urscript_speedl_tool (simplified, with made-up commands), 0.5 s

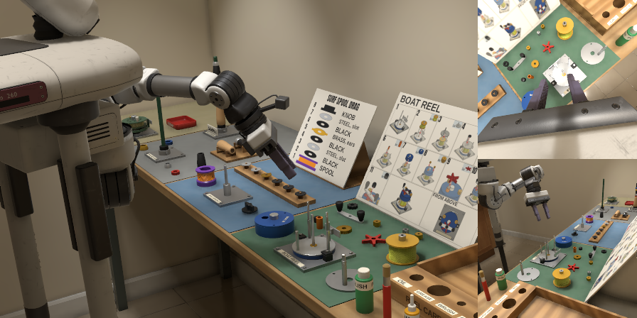R 68 541 1548, 56 83 -2, -5 0 -100, 39. Camera 744, -2 31 95, 100 8 0

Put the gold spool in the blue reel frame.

speedl(in_tool([0.127, 0.053, 0.200, 0.09, 0.09, -0.11]), a=5)
rq_move(165)
